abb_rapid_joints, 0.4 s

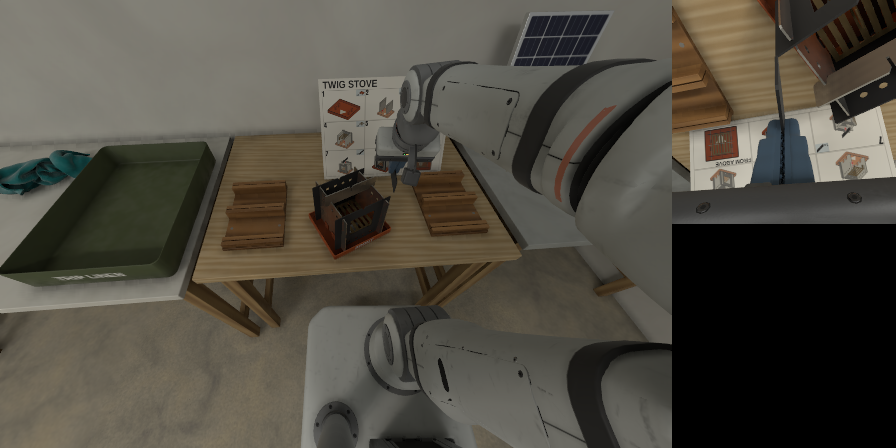R joints -4 -21 129 -4 47 9, 407 13 213, 41 -2 -91, 5 100 0, 1. Torso joints 343. Base. Camera -4 150 564, 58 0 -81, 0 -100 0
MoveAbsJ [-4.0,-20.6,129.5,-4.1,47.2,9.0], vmax, fine, tool0;
g_MoveTo 1.0;
Set_torso [342.9];
Set_base [0.0,0.0,0.0];

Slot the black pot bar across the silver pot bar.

MoveAbsJ [-8.5,-20.7,127.2,3.8,49.6,-9.0], vmax, fine, tool0;
g_MoveTo 0.5;
